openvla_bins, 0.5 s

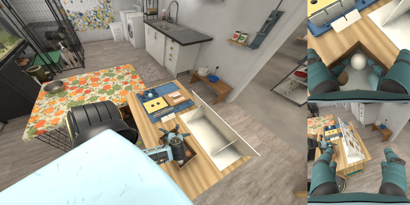R 511 236 212, -9 -33 94, 100 -6 7, 112, tips 19 -66 131, 19 66 131, -19 66 131, -19 -66 131. L 134 208 676, 13 -1 99, 98 14 -13, 112, tips 18 92 115, 19 -94 113, -19 -32 131, -19 29 131. Base. Head 52 49. Camera 707, 0 -66 -75

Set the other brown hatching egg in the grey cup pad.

128 128 128 128 128 128 255 128 128 128 128 128 128 128 128 128 128 128 128 125 112 109 128 128 128 212 128 97 141 128 160 142 128 130 128 128 128 128 128 128 128 128 128
